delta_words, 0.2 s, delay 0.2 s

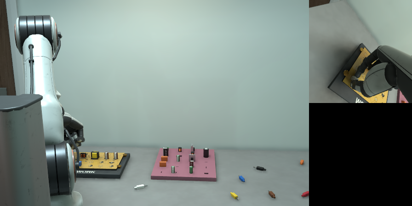R -354 540 1383, 21 96 -20, 7 19 98, 0, tips 31 48 177, 31 79 176, 8 57 91, -14 53 83, -30 54 77. Base. Camera 593, -1 23 97, 100 3 0

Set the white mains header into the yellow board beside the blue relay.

R down 1 open 4t503495500i499503500m500500500r499500500l501500500 B500500500
